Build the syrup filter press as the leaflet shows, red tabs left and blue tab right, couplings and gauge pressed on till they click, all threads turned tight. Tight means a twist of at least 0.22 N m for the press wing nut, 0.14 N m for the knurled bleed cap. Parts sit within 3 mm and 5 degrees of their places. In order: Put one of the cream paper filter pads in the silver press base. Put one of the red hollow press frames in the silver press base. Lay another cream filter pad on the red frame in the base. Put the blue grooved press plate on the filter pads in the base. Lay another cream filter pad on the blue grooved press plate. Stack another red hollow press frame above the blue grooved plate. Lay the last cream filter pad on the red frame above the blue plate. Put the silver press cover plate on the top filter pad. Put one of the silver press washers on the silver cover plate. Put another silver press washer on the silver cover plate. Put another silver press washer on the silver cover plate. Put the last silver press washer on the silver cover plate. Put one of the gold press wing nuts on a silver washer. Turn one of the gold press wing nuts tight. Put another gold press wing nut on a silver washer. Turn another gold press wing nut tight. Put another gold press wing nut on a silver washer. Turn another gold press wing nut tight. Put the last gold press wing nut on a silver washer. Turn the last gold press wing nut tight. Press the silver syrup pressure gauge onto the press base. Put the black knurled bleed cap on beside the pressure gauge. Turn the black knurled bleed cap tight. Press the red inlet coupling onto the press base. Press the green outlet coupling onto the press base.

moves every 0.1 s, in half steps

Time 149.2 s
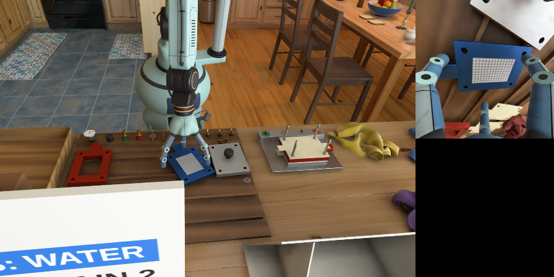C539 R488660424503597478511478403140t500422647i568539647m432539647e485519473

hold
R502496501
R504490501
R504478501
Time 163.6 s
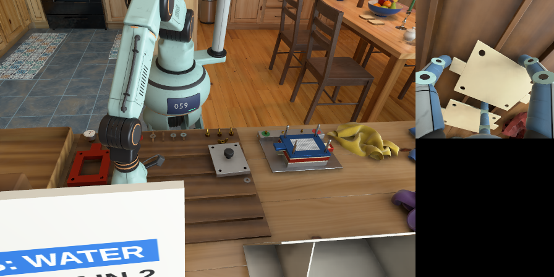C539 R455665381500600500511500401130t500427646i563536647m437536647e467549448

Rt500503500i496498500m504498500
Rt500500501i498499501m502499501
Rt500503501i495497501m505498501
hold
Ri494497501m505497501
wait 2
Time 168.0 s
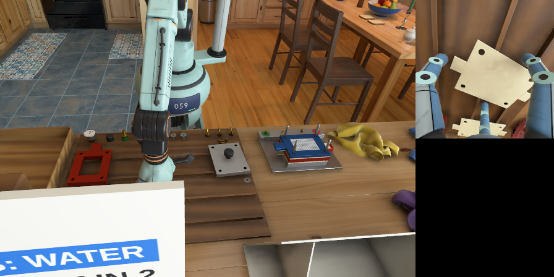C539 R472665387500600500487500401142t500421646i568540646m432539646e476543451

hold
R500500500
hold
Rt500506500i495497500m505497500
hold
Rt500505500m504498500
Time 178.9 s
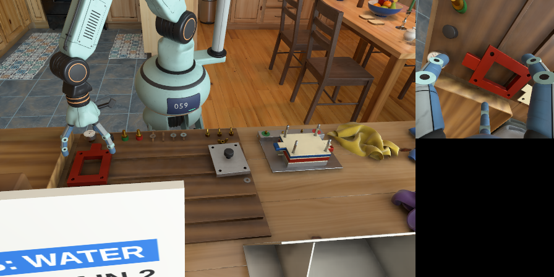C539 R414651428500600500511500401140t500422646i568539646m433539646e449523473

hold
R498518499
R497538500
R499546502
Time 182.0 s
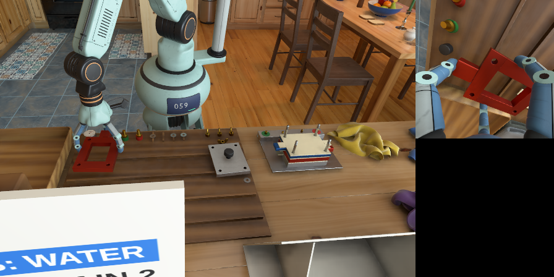C539 R425650429499600501501501400114t500439648i560531647m440531647e454520474

R610480508498526499500
R613482507500526500500
R610484508500526500500
R607484508498526499500
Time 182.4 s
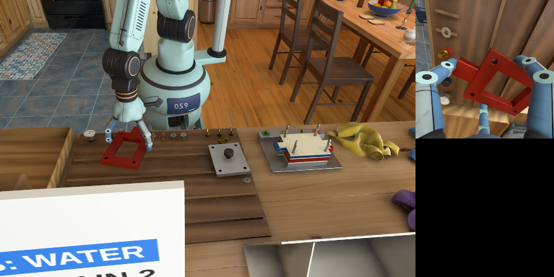C539 R450647431499600501481500402114t500439648i560531647m440531647e467515478

R610484508500526497500
R610482508500526497500i455481495m545481494
R612482509498526499500
R610482508498526499500
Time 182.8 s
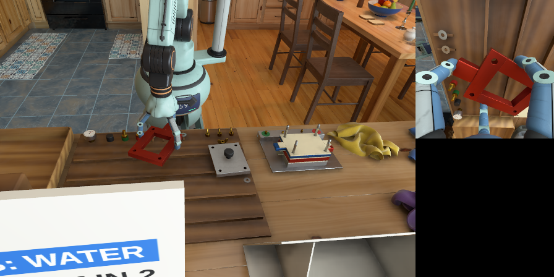C539 R474644432499600500462500408114t500439648i560531647m440531647e478511483

R610484508500526497500
R610484508500526497500
R613482507498526499500
R611482506498526499500t500525498i454481495m546482494
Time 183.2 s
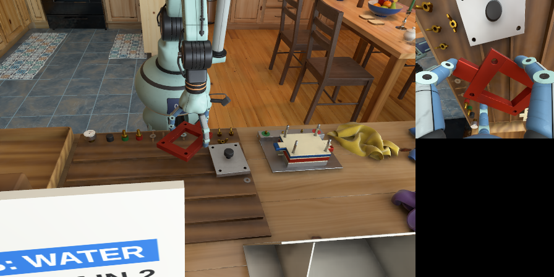C539 R498640434499600500444500417114t500439648i560531647m441531647e486510487

R610484508500526500500
R611484506500526500500
R611482506498526499500
R613482507500526497500
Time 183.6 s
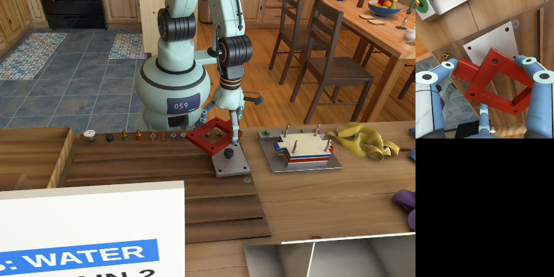C539 R522637436499600500429500430114t500440648i560532647m441532647e495510488

R610486508500526497500
R611488506500526500500
R611490506500526500500
R613492507498526499500
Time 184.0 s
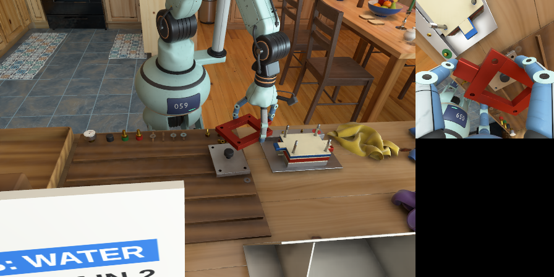C539 R546635437500600501416500446114t500440648i560532647m441532647e505514487

R609496509498526499500
R612498509500526500500t500524498i453481494m546480494
R610498508500526500500
R613498507500526500500
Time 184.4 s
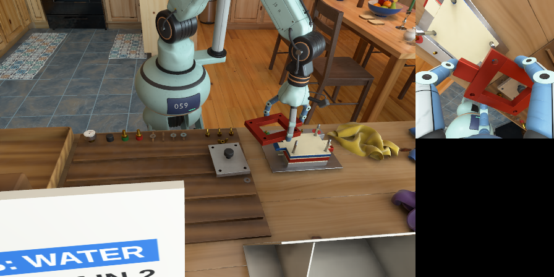C539 R571635439500600501407500464114t500440648i560532647m441532647e517521486

R610498508498526499500
R610498508498526499500
R601498506500524500500
R590502505500522500500
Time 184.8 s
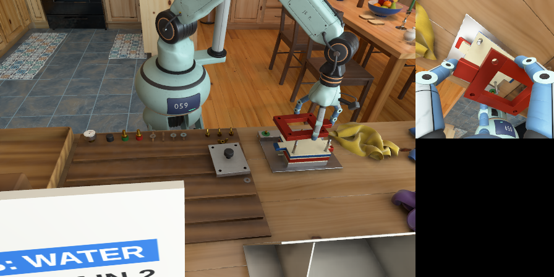C539 R594635441499600501402500482114t500440648i560532647m441532647e530531485

R561510504498514499500
R536516504498508499500
R514510500
R503502500t500523499i452482494m547481494
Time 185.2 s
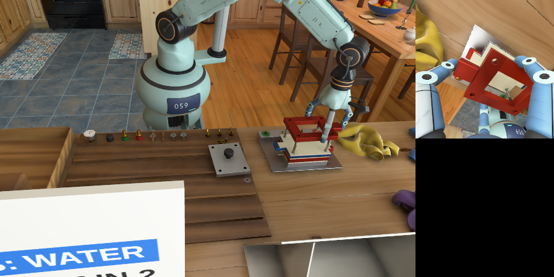C539 R601638441500600500401500488114t500440648i560532647m441532647e536537484

hold
hold
hold
R500500500
R500506500500502503500
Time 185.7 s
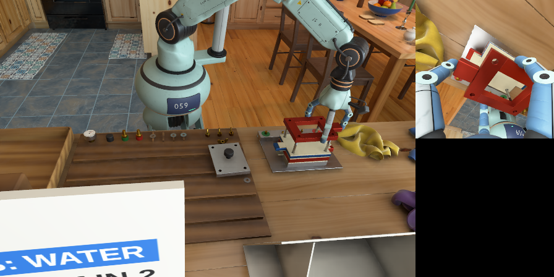C539 R601639441501600500401501488114t500440648i560532647m441532647e536537484

R500508500
R500506500
R500508500
R499510502
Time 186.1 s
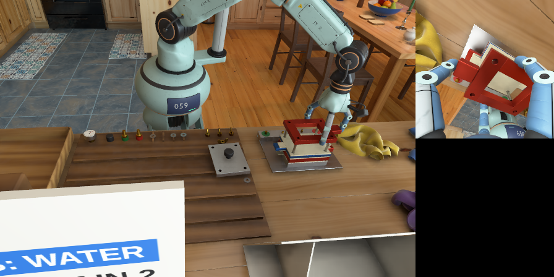C539 R601641441500600500401500489114t500440648i560532647m441532647e537539484

R497506500
hold
Rt500522498
hold
R502500501
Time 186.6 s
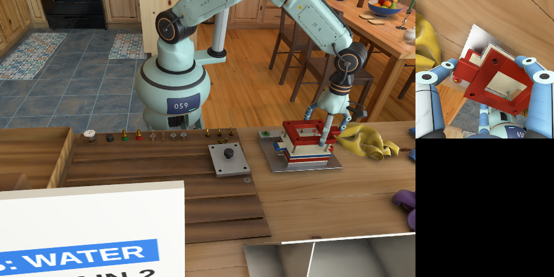C539 R601642441500600500401500489114t500440648i560532647m441532647e537539484

R502512501
R500528500
R498536499
R500536500
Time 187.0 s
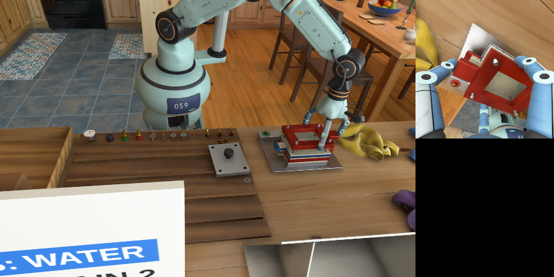C539 R601648441500600500401500489114t500440648i560532647m441532647e538542483

R500530500
R500520500
Rt500521499i452483494m548482494
hold
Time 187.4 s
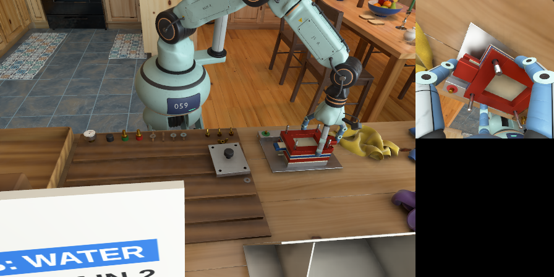C539 R601653441500600500401500489114t500440648i560532646m441532647e540545482

hold
R500502500500500500500t500516500i463487499m537486498
Rt500505500i487495501m513495501
Rt500499500i501500500m499500500
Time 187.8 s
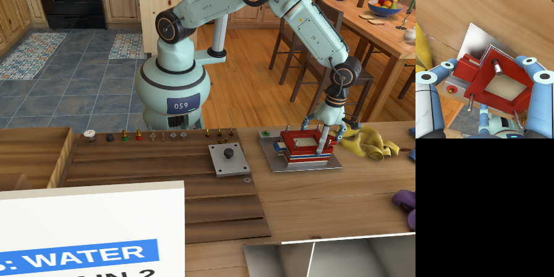C539 R601653441500600499401500489116t500439648i561533646m440532646e540544482

Rt500497500i503501500m498502500
Rt500495500i504502500m496502500
Rt500486500i510508500m490508500
Rt500485499i508507500
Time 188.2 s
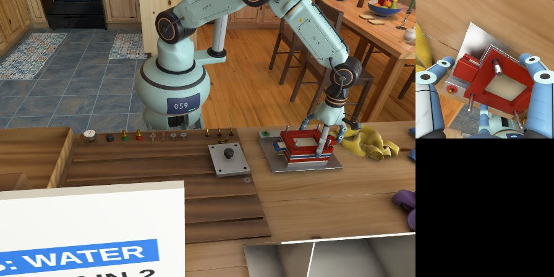C539 R601653441500600500401500489137t500428648i569538646m431538647e540545482

Ri502504500m497504500
hold
hold
R500496500m501500500
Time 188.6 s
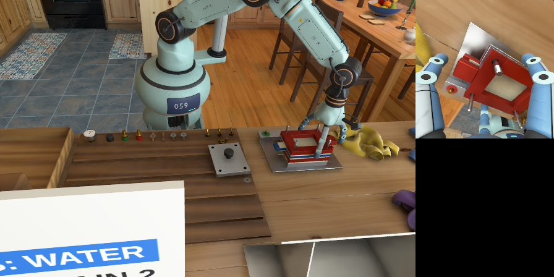C539 R601653441500600500401500489142t500421647i568540646m431539647e540545482

R500474500
R497450500
R490430497500498500500
R476424493500494500500
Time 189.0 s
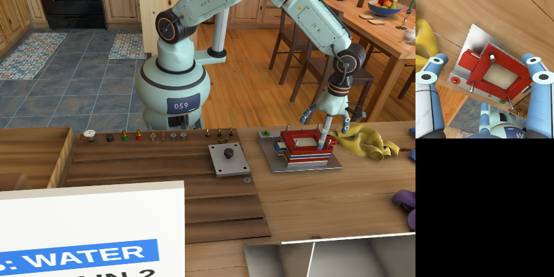C539 R600641440500600500401500487142t500421647i568540646m432540647e537539483

R444446479500486500500
R413476467500478500500
R393492460502474501500
R384498459502472501500
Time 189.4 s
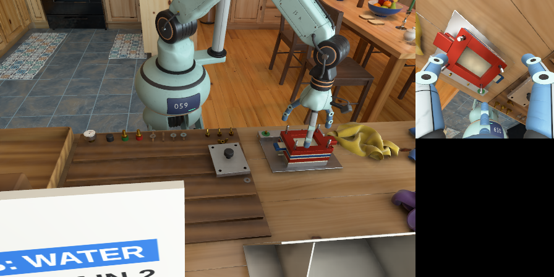C539 R580636433500600500404500471142t500421647i568540646m432540647e526529483

R380500458500470500500
R384500459500470500500
R383502458499470502500
R383506458499472502500
